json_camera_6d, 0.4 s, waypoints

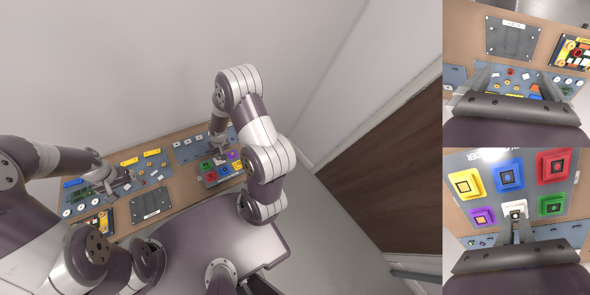R -14 42 787, 0 54 84, -90 36 -24, 16. L -366 160 587, 0 55 84, -90 36 -24, 94. Base. Camera 743, 0 -55 -84
{"right": {"position": [-0.014, 0.042, 0.787], "rotation": [0.428, 0.758, -0.491, -0.904, 0.358, -0.235], "gripper": 0.016}, "left": {"position": [-0.366, 0.160, 0.587], "rotation": [0.431, 0.756, -0.492, -0.902, 0.358, -0.239], "gripper": 0.094}, "base": [0.000, 0.000, 0.000]}

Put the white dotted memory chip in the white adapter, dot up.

{"right": {"position": [-0.015, 0.045, 0.794], "rotation": [0.432, 0.756, -0.492, -0.902, 0.361, -0.237], "gripper": 0.027}, "left": {"position": [-0.366, 0.159, 0.588], "rotation": [0.431, 0.756, -0.492, -0.902, 0.358, -0.240], "gripper": 0.094}, "base": [0.000, 0.000, 0.000]}
